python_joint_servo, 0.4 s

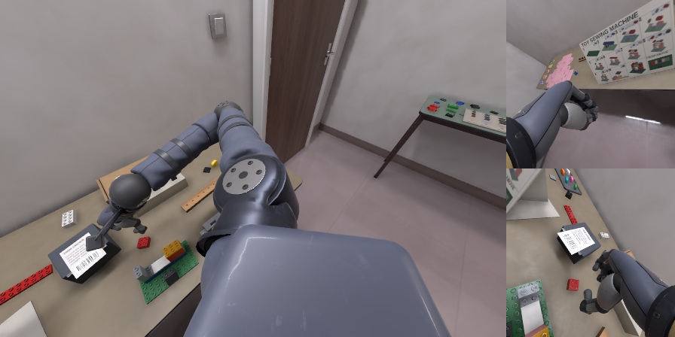R joints 68 71 -83 135 40 -71 71, 446 -249 118, 0 0 -100, 100 0 0, 26, tips 16 18 106, 16 76 108, 6 43 74, -10 40 66, -21 40 59. L joints 137 93 -107 132 85 -85 40, 397 359 321, 0 0 -100, -100 0 0, 0, tips 15 -41 124, 23 -50 125, 6 -49 125, -10 -41 60, -22 -40 55. Torso joints 630. Base. Head -83 46. Camera 60 -81 603, 8 -69 -72, -99 -12 0
right.servo_j([1.178, 1.241, -1.441, 2.348, 0.702, -1.237, 1.244])
right.gripper.move(0.026)
right.move_thumb(0.016, 0.018, 0.106)
right.move_index(0.016, 0.076, 0.108)
right.move_middle(0.006, 0.043, 0.074)
right.move_ring(-0.010, 0.040, 0.066)
right.move_little(-0.021, 0.040, 0.059)
left.servo_j([2.398, 1.623, -1.874, 2.309, 1.480, -1.485, 0.693])
left.gripper.move(0.000)
left.move_thumb(0.015, -0.041, 0.124)
left.move_index(0.023, -0.050, 0.125)
left.move_middle(0.006, -0.049, 0.125)
left.move_ring(-0.010, -0.041, 0.060)
left.move_little(-0.022, -0.040, 0.055)
torso.move(0.630)
base.move(0.000, 0.000, 0.000)
head.move(-1.451, 0.800)

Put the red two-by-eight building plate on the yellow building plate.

right.servo_j([1.178, 1.242, -1.441, 2.352, 0.701, -1.237, 1.246])
right.move_index(0.016, 0.076, 0.107)
left.servo_j([2.399, 1.625, -1.872, 2.312, 1.481, -1.488, 0.692])
left.move_thumb(0.015, -0.043, 0.123)
left.move_index(0.023, -0.049, 0.125)
left.move_middle(0.006, -0.048, 0.124)
left.move_ring(-0.010, -0.041, 0.059)
left.move_little(-0.021, -0.040, 0.054)
base.move(0.113, 0.003, 0.057)
